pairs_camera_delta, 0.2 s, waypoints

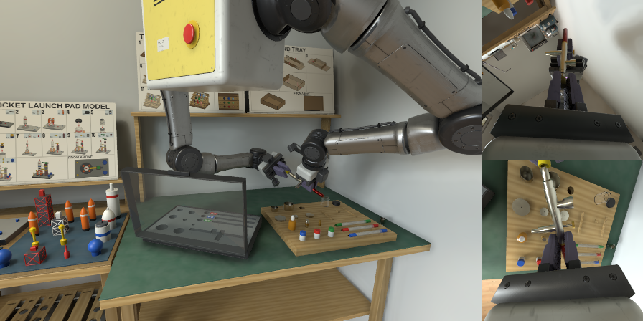R 228 80 816, 8 71 70, 75 -50 43, 11. L 161 39 892, 53 28 -80, 70 -67 23, 10. Base. Camera 422, 2 -98 -22

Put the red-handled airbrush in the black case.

R: position x=+0 y=+0 z=+0 grip=-11 | L: position x=+0 y=-1 z=-3 rotation rx=+0.7 ry=+0.0 rz=+0.1 grip=-10
